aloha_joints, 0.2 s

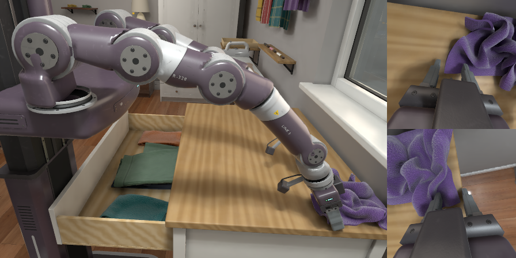R joints -5 95 -2 42 -6 18 11, 701 -139 180, 48 1 -88, 0 -100 -1, 51. L joints -8 101 -4 32 11 15 -9, 723 85 180, 57 -13 -81, -14 -99 6, 53. Torso joints 831. Base. Camera 345 -694 680, -3 90 -43, 100 5 3
[-0.140, 1.769, -0.066, 0.557, 0.191, 0.264, -0.155, 0.56, -0.090, 1.650, -0.041, 0.728, -0.113, 0.308, 0.197, 0.54, 0.831, 0.000, 0.000, 0.000]

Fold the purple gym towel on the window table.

[-0.139, 1.789, -0.076, 0.536, 0.193, 0.276, -0.156, 0.56, -0.091, 1.665, -0.047, 0.711, -0.114, 0.317, 0.197, 0.54, 0.831, 0.000, 0.000, 0.000]
